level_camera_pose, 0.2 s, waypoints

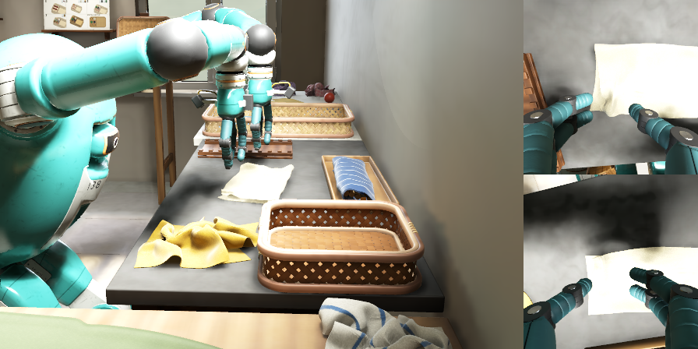R -62 310 1215, 1 100 -1, 19 1 98, 45, tips 0 -31 146, 12 31 147, -12 31 147. L -4 314 1395, 0 100 -1, -20 0 -98, 43, tips 0 31 146, 12 -29 147, -12 -29 147. Base. Camera 391, 0 27 96, 100 0 0
R485577554501600499519501598045t500500500i500500500m500500500 L499578599500600499480500402043t500500500i500500500m500500500 B500500500

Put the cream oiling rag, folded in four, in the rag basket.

R485577557501600499520501598048t500498500i500502500m500502500 L501577595500600499480500402048t500503500i500497500m500498500 B500499500
